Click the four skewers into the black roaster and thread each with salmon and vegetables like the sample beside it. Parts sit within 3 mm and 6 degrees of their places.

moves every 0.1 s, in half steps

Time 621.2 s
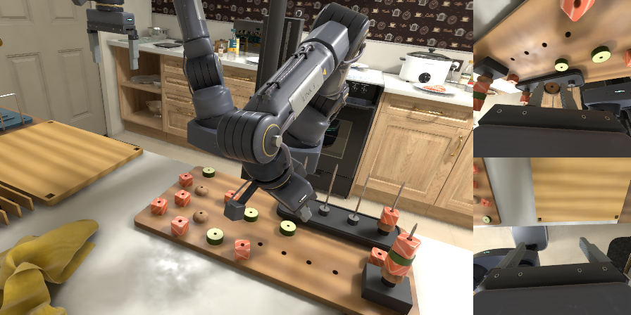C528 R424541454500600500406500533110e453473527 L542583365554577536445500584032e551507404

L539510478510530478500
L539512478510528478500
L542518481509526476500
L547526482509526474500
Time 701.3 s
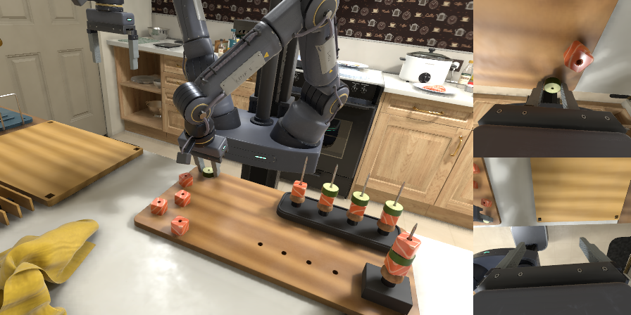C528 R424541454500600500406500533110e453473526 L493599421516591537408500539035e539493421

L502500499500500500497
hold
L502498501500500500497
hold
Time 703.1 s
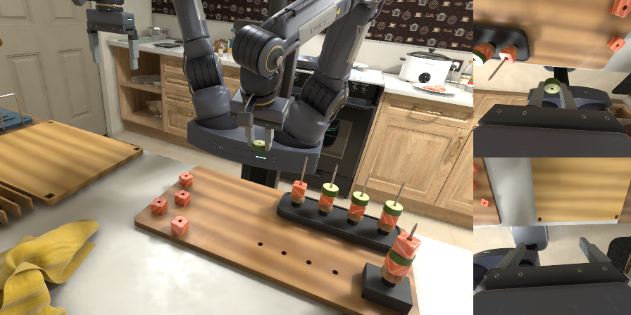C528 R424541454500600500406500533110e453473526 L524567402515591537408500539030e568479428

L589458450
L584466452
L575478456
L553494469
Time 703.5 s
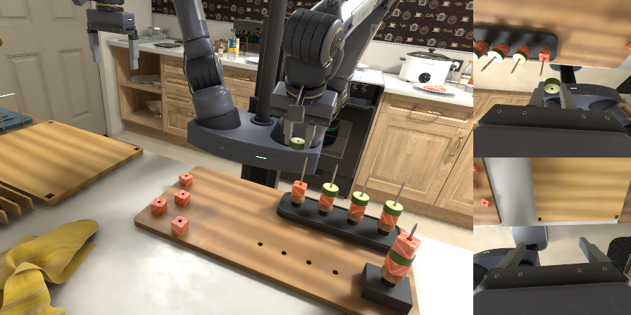C528 R424541454500600500406500533110e453473526 L542559392515591538408500539030e576478429

L530508482
hold
L504504501
hold
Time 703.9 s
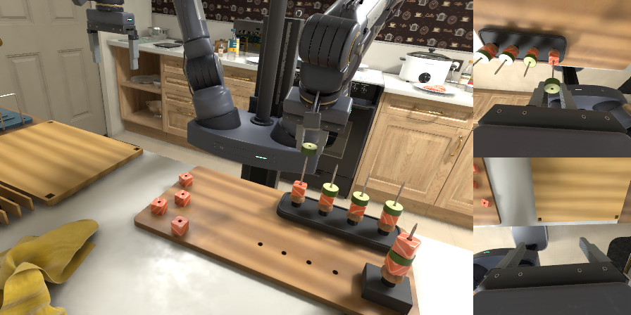C528 R424541454500600500406500533110e452473526 L546561389516591537408500539030e577479428

hold
L501498502
hold
L499498502
hold
L499498502
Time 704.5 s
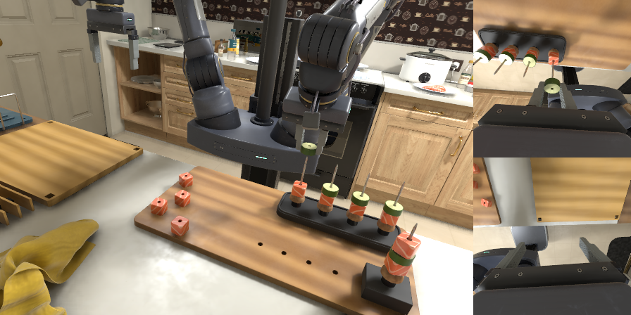C528 R424541454500600500406500533110e452473526 L546561390516591537408500539030e577479429

hold
hold
hold
L502508501
L502516499
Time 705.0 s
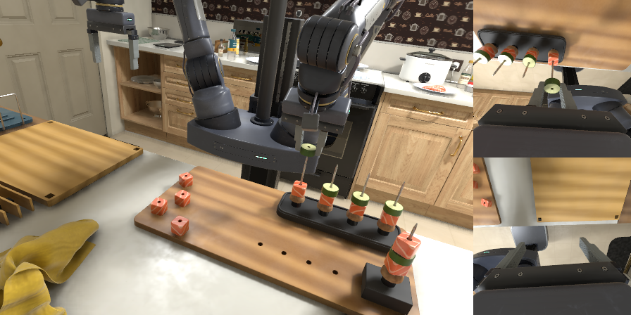C528 R424541454500600500406500533110e452473526 L546562390516591537408500539030e577479428

L502520499
L501526502
L501542502
L501556502
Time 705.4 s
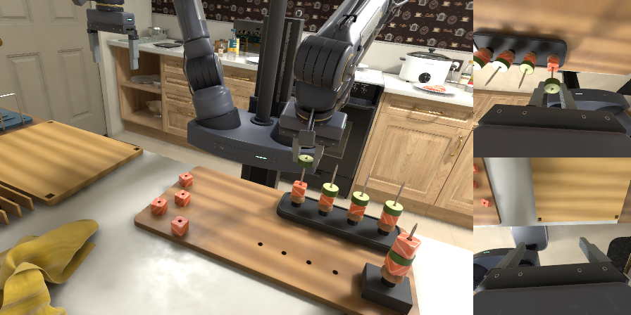C528 R424541454500600500406500533110e452473526 L546569389516591538408500539030e576480426

L502558501
L502552501
L502538501
L501522502498500501512
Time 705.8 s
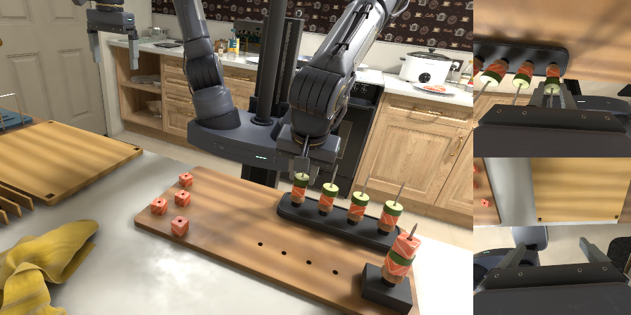C528 R424541454500600500406500533110e453473526 L546580389516591537408500539030e574483422

L501510502
hold
hold
hold
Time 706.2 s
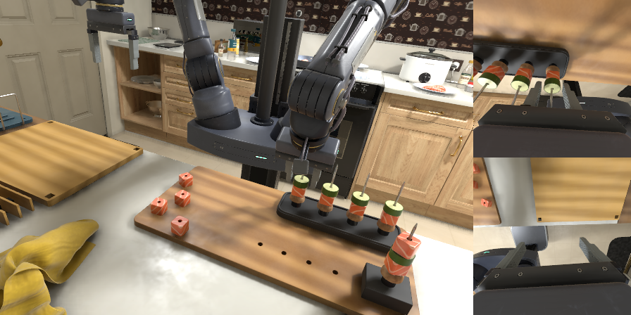C528 R424541454500600500406500533110e453473526 L546581389516592537408500539042e574483421

hold
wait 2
L497490490
L491482478
L485478471
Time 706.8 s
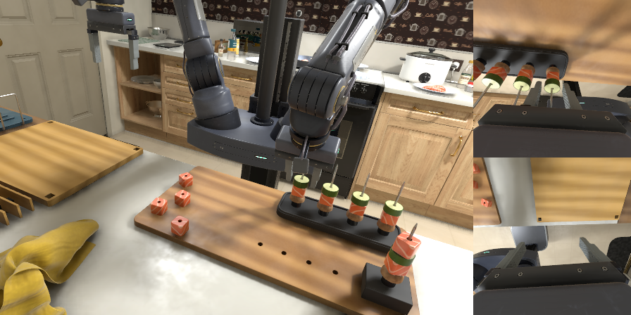C528 R424541454500600500406500533110e453473526 L545579387516592537408500539042e573484421

L478478469
L461488481500502500500
L439500491500504500500
L419510502500506500500
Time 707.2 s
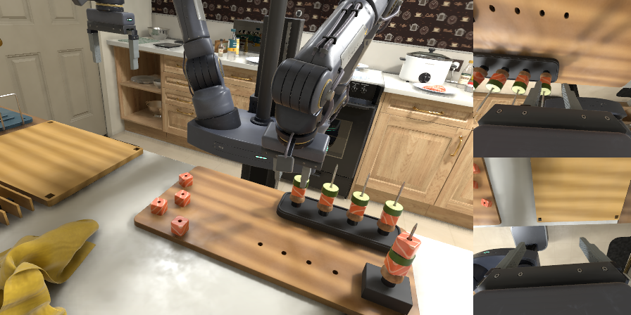C528 R424541454500600500406500533110e453473526 L536576382516592537409500540042e567487417

L409514509500508500500
L402518513500508500500
L404520513500506500500
L404522515500506500500
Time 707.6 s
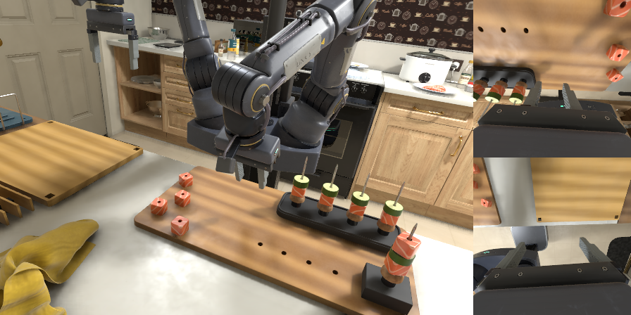C528 R424541454500600500406500533110e453473526 L515580384519591536411500545042e554494414

L402524515501508502500
L402524515501508502500
L406524514498506501500
L412526514498506501500
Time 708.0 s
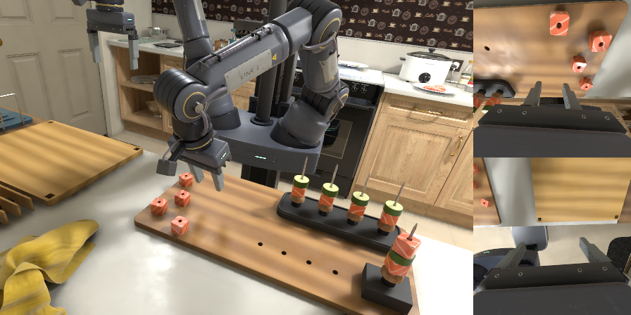C528 R424541454500600500406500533110e453473527 L493586387521591535413500550042e538504412

L429526513500506500500
L452522508
L475516506
L490508503499500502500
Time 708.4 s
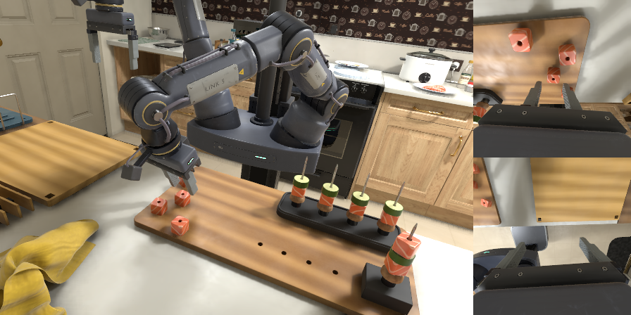C528 R424541454500600500406500533110e453473527 L482591388522591535415501552042e528512413

hold
hold
hold
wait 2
L506498498
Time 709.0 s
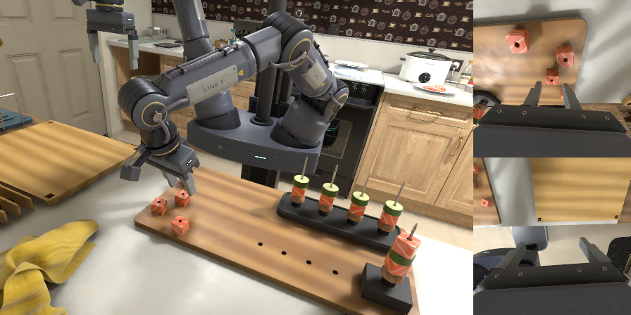C528 R424541454500600500406500533110e453473527 L481591388521591534415500553042e528512413

hold
hold
hold
L502516501
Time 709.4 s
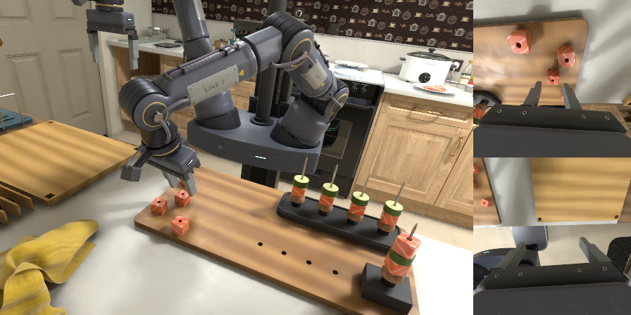C528 R424541454500600500406500533110e453473527 L481591388521591534415500553042e529512413

L503530503500502500497
L503532503
L502524501
L502514501
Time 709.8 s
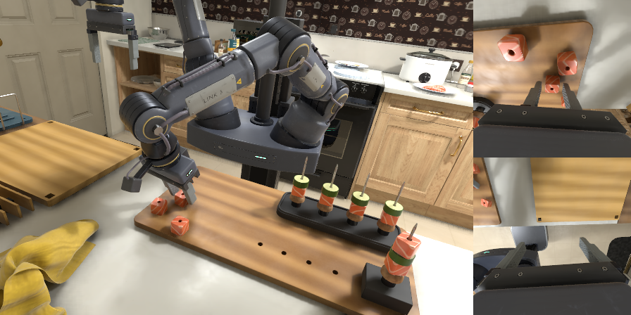C528 R424541454500600500406500533110e453473527 L482597388522591534415500553042e528515412

hold
L502500501500500500497
hold
L502498501500500500497
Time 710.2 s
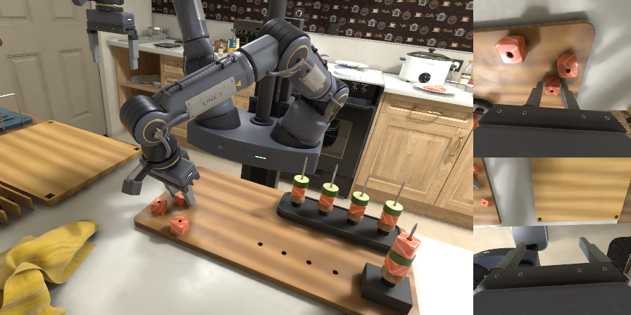C528 R424541454500600500406500533110e453473527 L482598388522591534415500553036e527515412

hold
L502498501501500502497
hold
L502498501500500500497
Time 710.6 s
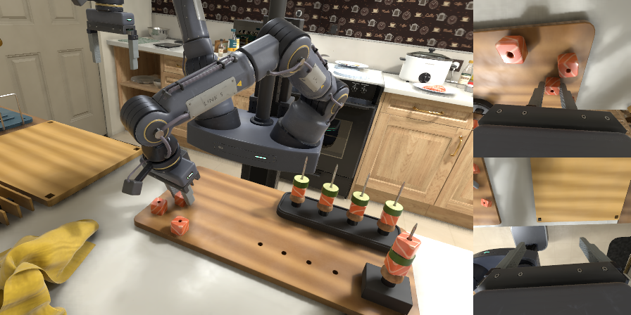C528 R424541454500600500406500533110e453473527 L482598388521591535415500553030e528515411

hold
L502498501500500500497
hold
hold
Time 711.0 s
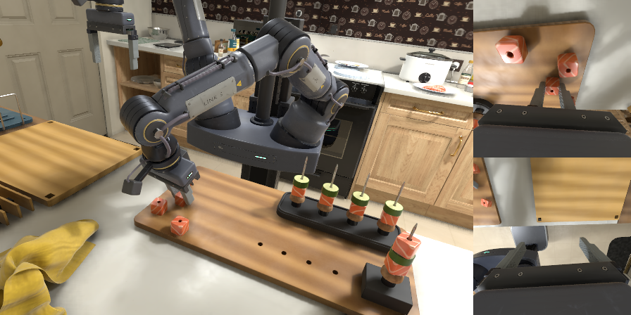C528 R424541454500600500406500533110e453473527 L482598388522591535415500553027e528515411

hold
hold
L508486500
L520470498
L546452494498498501500
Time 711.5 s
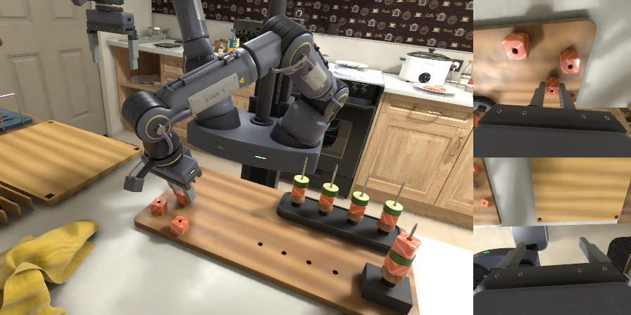C528 R424541454500600500406500533110e453473527 L483595388522591535415500553026e529513412

L570444489500496500500
L586444486500496500500
L594450486500496500500
L596452487500496500500
